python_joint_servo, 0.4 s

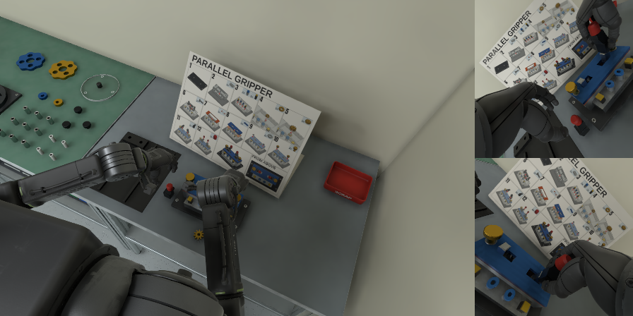R joints -4 15 -19 112 -6 -71 33, 448 -176 107, 0 0 -100, 99 -15 0, 17, tips 13 20 104, 20 50 105, 4 49 106, -8 34 48, -18 35 43. L joints 17 18 -53 105 3 -70 37, 440 6 113, 0 0 -100, -94 34 0, 40, tips 13 -13 105, 20 -65 106, 6 -65 105, -8 -34 55, -18 -33 50. Torso joints 934. Base. Camera 70 -265 876, 53 11 -84, 28 -96 6
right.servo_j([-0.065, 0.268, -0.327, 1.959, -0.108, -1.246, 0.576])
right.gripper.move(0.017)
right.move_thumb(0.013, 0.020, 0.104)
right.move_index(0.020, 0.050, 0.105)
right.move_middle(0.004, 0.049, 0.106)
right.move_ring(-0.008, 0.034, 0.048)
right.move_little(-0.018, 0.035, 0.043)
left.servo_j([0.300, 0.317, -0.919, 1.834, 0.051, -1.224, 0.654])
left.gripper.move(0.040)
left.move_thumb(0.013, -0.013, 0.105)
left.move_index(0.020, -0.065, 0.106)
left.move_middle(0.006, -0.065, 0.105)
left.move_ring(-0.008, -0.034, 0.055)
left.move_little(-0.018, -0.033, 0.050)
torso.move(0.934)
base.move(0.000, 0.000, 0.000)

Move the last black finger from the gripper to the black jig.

right.servo_j([-0.249, 0.424, -0.172, 2.088, 0.041, -1.168, 0.540])
right.gripper.move(0.002)
right.move_thumb(0.014, 0.037, 0.100)
right.move_index(0.019, 0.040, 0.102)
right.move_middle(0.004, 0.039, 0.101)
right.move_ring(-0.008, 0.035, 0.047)
right.move_little(-0.018, 0.035, 0.042)
left.servo_j([0.516, 0.428, -1.034, 1.746, 0.610, -1.002, 0.075])
left.gripper.move(0.028)
left.move_thumb(0.013, -0.019, 0.104)
left.move_index(0.020, -0.061, 0.105)
left.move_middle(0.005, -0.062, 0.105)
left.move_little(-0.018, -0.034, 0.050)
